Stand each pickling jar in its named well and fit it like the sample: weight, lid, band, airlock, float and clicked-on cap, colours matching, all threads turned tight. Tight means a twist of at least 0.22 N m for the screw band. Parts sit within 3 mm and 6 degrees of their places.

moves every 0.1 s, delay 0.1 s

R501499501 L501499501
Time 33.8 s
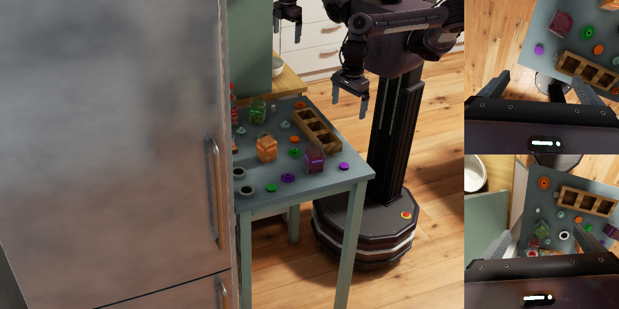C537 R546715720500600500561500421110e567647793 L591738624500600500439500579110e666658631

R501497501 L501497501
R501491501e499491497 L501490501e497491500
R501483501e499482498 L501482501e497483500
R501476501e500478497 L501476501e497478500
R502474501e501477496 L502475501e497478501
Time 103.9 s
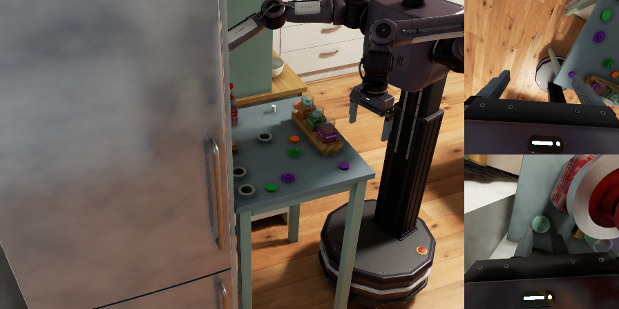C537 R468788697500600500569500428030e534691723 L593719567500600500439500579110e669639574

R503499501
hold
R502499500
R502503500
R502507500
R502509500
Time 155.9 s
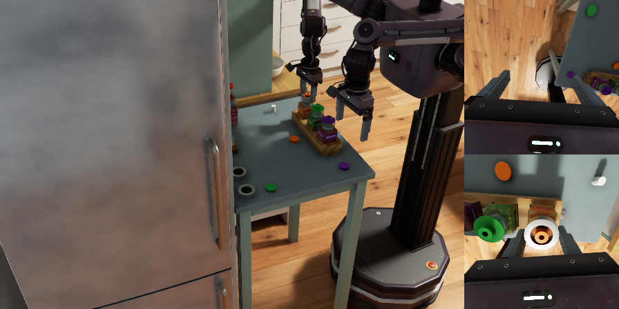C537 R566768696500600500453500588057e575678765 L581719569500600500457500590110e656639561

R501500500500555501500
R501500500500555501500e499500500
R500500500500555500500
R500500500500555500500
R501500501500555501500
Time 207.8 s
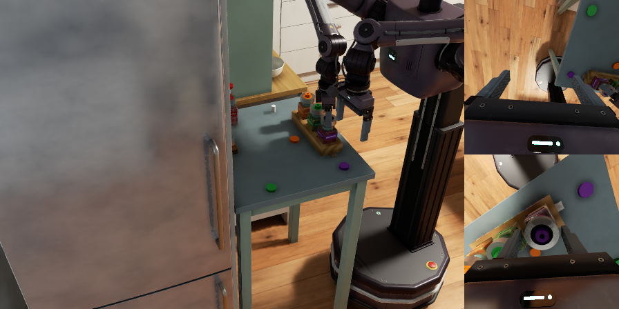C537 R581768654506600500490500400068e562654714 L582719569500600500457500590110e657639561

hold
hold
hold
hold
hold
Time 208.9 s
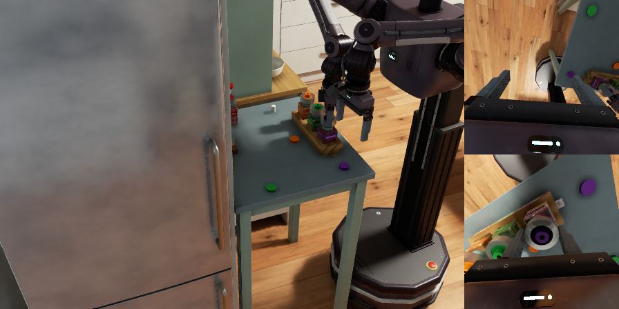C537 R581768654500600500492500400057e563653710 L582719569500600500457500590110e657639561

R501500501500502500490
R501500501500513500500
R501501501500527500500e498504500
R501501501500540500500
R501501501500549500500
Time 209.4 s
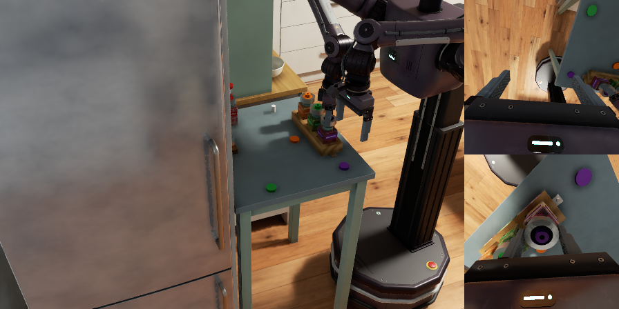C537 R581768654500600500465500406057e562654711 L582719569500600500457500590110e656639561

R501501501500552500500
R501501501500553500500
R501501501500554500500e496510502
R501501501500554500500
R501501501500553500500
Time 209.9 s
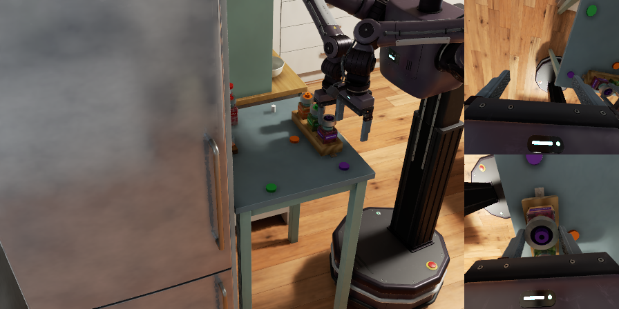C537 R581768654500600500403500478057e560659713 L582719569500600500457500590110e656639561

R501501501500553500500
R501501501500553500500e496510502
R501501501500553500500
R501501501500553500500
R501501501500554500500e497509501
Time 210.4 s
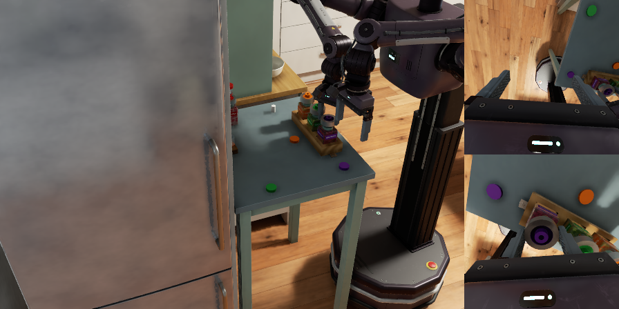C537 R581768654500600500422500562057e558664715 L581719569500600500457500590110e657639561

R501501501500554500500
R501501501500554500500
R501501501500553500500
R501501501500553500500e498508501
R501501501500553500500
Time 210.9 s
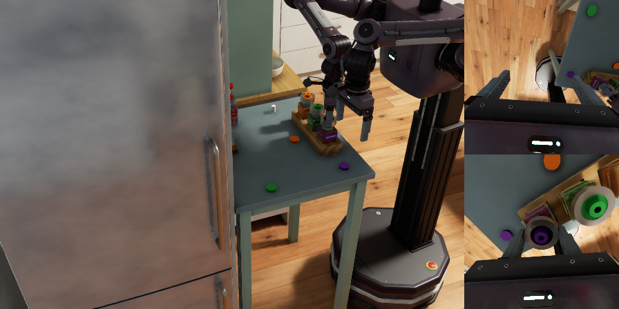C537 R581768654500600500521500598057e556670717 L582719569500600500457500590110e657639561

R501501501500553500500e499505499
R501501501500553500500e501497496
R501501501500553500500
R501501501500553500500e499505500
R501501501500553500500e500499498
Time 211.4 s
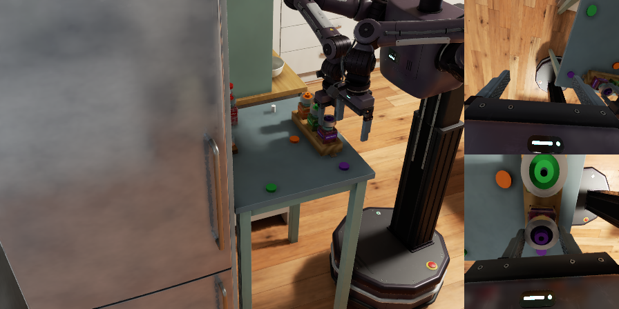C537 R581768654500600500594500535057e556671717 L582719569500600500457500590110e657639561

R501501501500553500500e501495497
R501501501500552500500
R501501501500546500500
R501501501500538500500e498506501
R501501501500522500500
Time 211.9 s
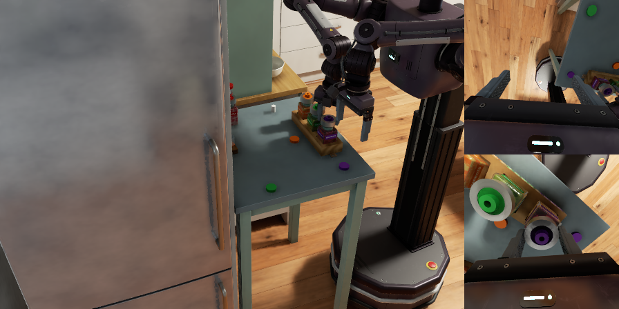C537 R581768654500600500584500446057e555672717 L582719569500600500457500590110e656639561

R501501501500508500500
hold
hold
R501501501500499500511
hold
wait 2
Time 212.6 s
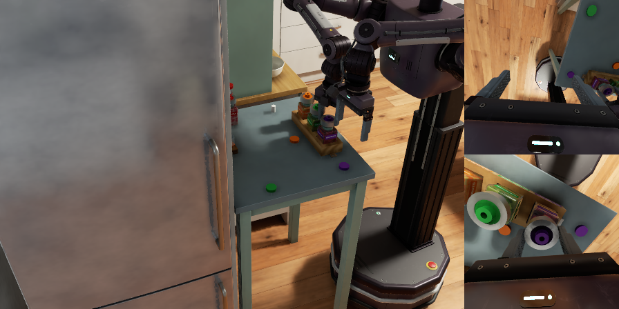C537 R581768654500600500576500435057e555672717 L582719569500600500457500590110e656639561

hold
hold
R501499500500498500500
R501499500500487500500
R501499501500473500500
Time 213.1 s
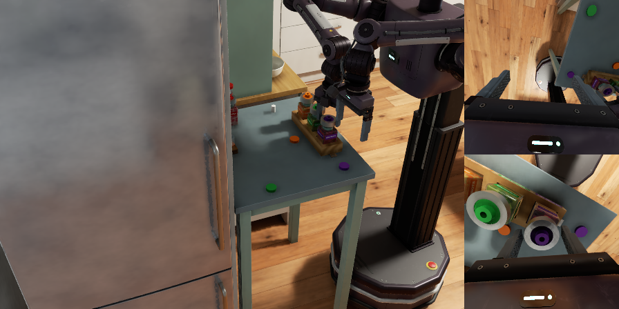C537 R581769654500600500579500438068e555672717 L581719569500600500457500590110e657639561

R501499501500460500500e501493500
R501500501500452500500
R501500501499448500500e503491498
R501499501499447500500
R500499500500447500500
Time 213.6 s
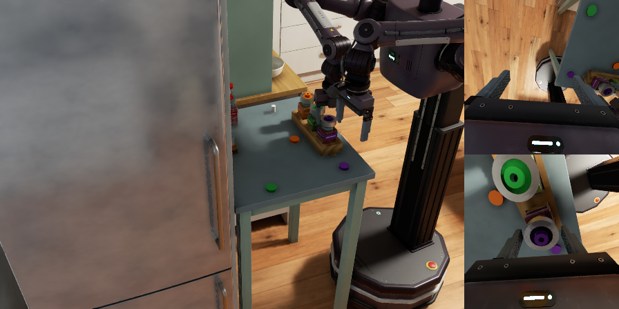C537 R581769654500600500599500517068e556669716 L581719569500600500457500590110e657639561

R501500501500447500500e503491496
R501499501500447500500
R501499501500447501500
R501499500499448500500e503492497
R501499501500447500500
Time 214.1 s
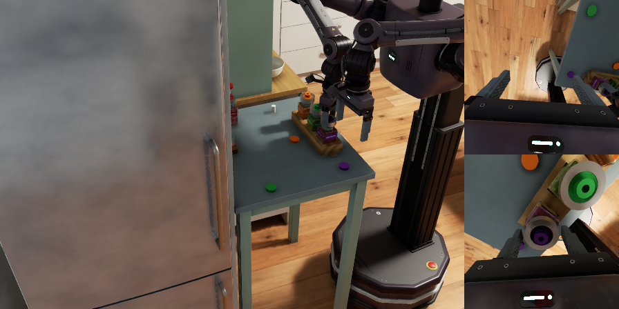C537 R581769654500600500539500592068e558664714 L582719569500600500457500590110e657639561

R501499501500447500500
R501500501500447500500e503491497
R500500501499447500500
R501499501500448500500e505489495
R501499501500447500500
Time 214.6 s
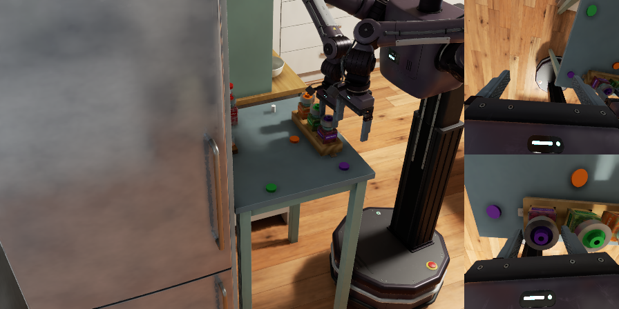C537 R581769654501600500444500583068e560659713 L581719569500600500457500590110e657639561

R501499501500447500500
R501499501500447500500e505490494
R501500501500447500500
R501500500499447500500e506489494
R501500501499447500500
